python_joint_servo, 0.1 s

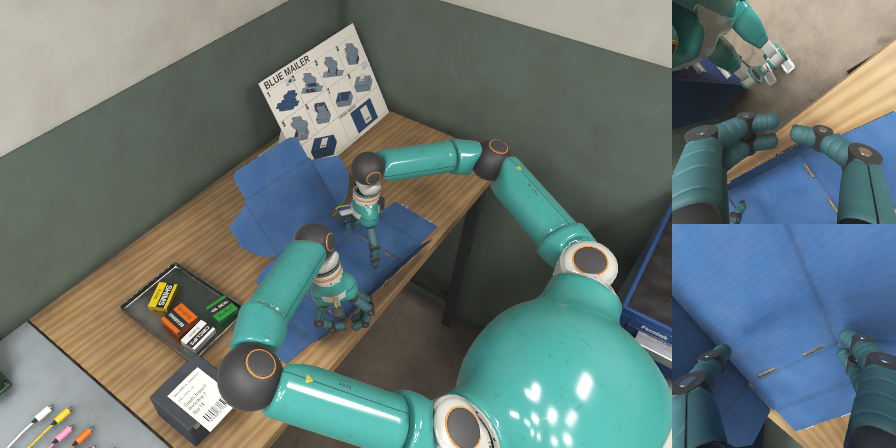R joints 122 52 -72 89 99 -96 89, 551 -84 43, 1 1 -100, 91 -41 1, 119, tips 0 -69 145, 12 68 146, -12 68 146. L joints 146 73 -100 114 134 -84 -64, 385 137 83, -31 -10 -95, 58 77 -27, 10, tips 0 15 129, 12 -12 130, -12 -13 131. Torso joints 343. Base. Camera -53 616 1053, 49 -49 -72, -71 -70 0
right.servo_j([2.130, 0.904, -1.251, 1.545, 1.721, -1.676, 1.554])
right.gripper.move(0.119)
right.move_thumb(0.000, -0.069, 0.145)
right.move_index(0.012, 0.068, 0.146)
right.move_middle(-0.012, 0.068, 0.146)
left.servo_j([2.551, 1.271, -1.745, 1.992, 2.340, -1.466, -1.126])
left.gripper.move(0.010)
left.move_thumb(0.000, 0.015, 0.129)
left.move_index(0.012, -0.012, 0.130)
left.move_middle(-0.012, -0.013, 0.131)
torso.move(0.343)
base.move(0.000, 0.000, 0.000)

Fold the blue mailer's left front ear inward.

right.servo_j([2.121, 0.925, -1.240, 1.574, 1.716, -1.686, 1.405])
right.gripper.move(0.120)
left.servo_j([2.536, 1.365, -1.785, 2.011, 2.390, -1.431, -0.979])
left.gripper.move(0.012)
left.move_thumb(0.000, 0.015, 0.130)
left.move_index(0.012, -0.013, 0.131)
left.move_middle(-0.012, -0.014, 0.131)
